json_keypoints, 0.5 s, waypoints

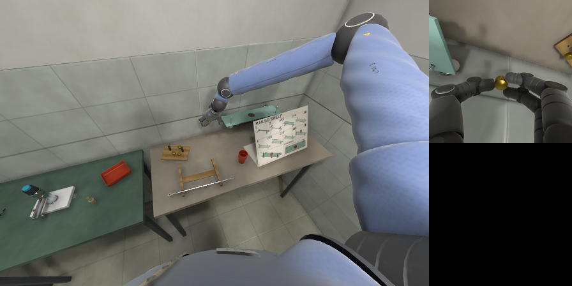R 904 -83 172, 52 18 -84, -41 91 -6, 15, tips 0 -21 158, 15 17 160, -15 16 160. Base. Camera 137 -17 789, 67 -9 -74, -14 -99 0
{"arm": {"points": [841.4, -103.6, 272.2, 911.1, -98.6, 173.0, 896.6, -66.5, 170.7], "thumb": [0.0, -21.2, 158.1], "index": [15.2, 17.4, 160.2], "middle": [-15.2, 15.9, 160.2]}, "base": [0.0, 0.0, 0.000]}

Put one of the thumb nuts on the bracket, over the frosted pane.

{"arm": {"points": [916.6, -184.5, 312.0, 944.4, -184.2, 194.9, 934.7, -166.3, 194.4], "thumb": [0.0, -16.7, 156.3], "index": [15.2, 12.5, 157.9], "middle": [-15.2, 12.1, 158.7]}, "base": [0.0, -0.1, -0.001]}
